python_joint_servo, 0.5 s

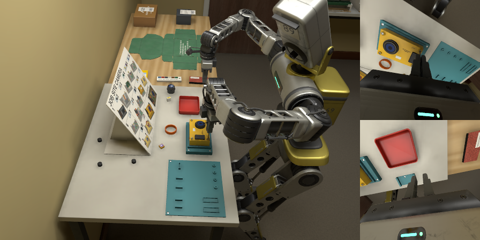R joints 103 69 -100 123 -85 89 -126, 360 -271 123, 0 0 -100, 0 -100 0, 16. L joints 111 28 -108 118 102 -74 -81, 351 69 116, 0 0 -100, -24 97 0, 2. Torso joints 378. Base. Camera 475 947 942, 0 -75 -67, -100 -3 4
right.servo_j([1.804, 1.199, -1.746, 2.148, -1.477, 1.556, -2.204])
right.gripper.move(0.016)
left.servo_j([1.931, 0.491, -1.892, 2.054, 1.788, -1.299, -1.415])
left.gripper.move(0.002)
torso.move(0.378)
base.move(0.000, 0.000, 0.000)

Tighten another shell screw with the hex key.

right.servo_j([1.805, 1.200, -1.746, 2.149, -1.476, 1.557, -2.203])
left.servo_j([1.889, 0.507, -1.838, 2.058, 1.766, -1.345, -2.321])
left.gripper.move(0.000)
